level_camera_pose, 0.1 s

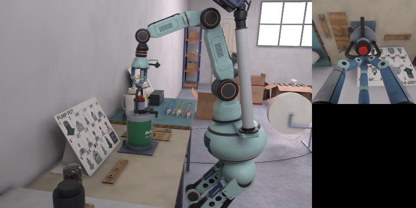R -83 230 1358, -6 100 1, -67 -3 -74, 0, tips 0 -6 146, 5 4 146, -6 3 147. Base. Camera 582, 0 24 97, 100 -2 0
R479558590494600501433497426000t500500500i500500500m500500500 B500500500

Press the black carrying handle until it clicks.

R479558590494600501433497426014t500515491i479487485m521488484
